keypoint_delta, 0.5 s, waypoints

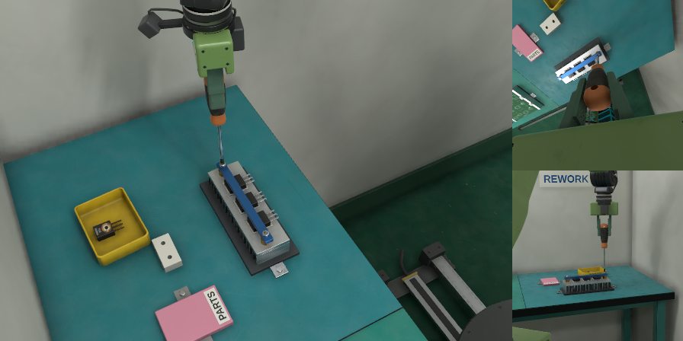R -66 548 609, 0 100 0, -19 0 98, 31. Base. Camera 769, -1 76 65, 100 1 0

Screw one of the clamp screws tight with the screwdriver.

R501497499508499537493499462 B500500500
